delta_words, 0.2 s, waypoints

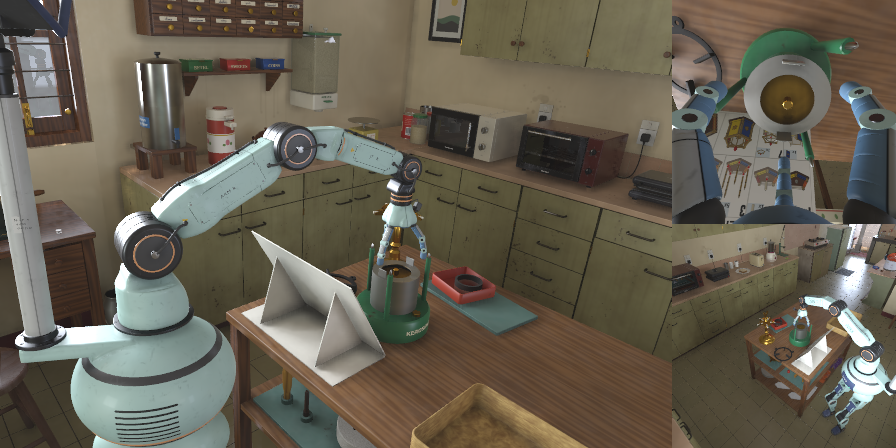R 203 610 1301, 2 100 0, 32 0 -95, 138, tips 0 -76 147, 65 38 147, -68 40 148. Base. Camera 846, 2 38 93, 100 -5 0

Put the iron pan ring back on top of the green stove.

R left 22 up 10 away 20 tipaway 2 ccw 4 tipright 5 close 3t500502501i498499501m502498501 B500500500
